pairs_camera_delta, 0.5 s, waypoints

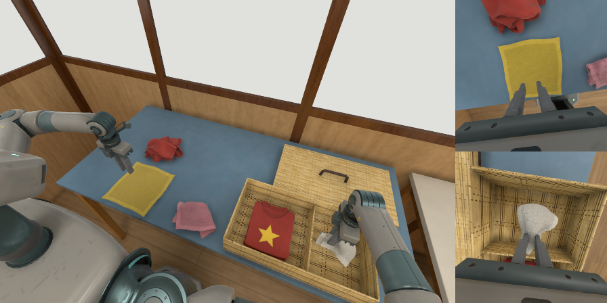R 387 325 765, -1 69 72, -38 67 -64, 18. L -450 79 923, -1 69 72, 93 28 -26, 30. Base. Camera 1658, 1 -69 -72

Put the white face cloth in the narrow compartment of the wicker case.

R: position x=-4 y=+29 z=+32 rotation rx=+0.2 ry=+0.1 rz=-0.1 grip=-9 | L: position x=+0 y=+0 z=+0 rotation rx=-0.1 ry=+0.1 rz=-0.1 | base forward=+0 left=+0 turn_left=+0.0
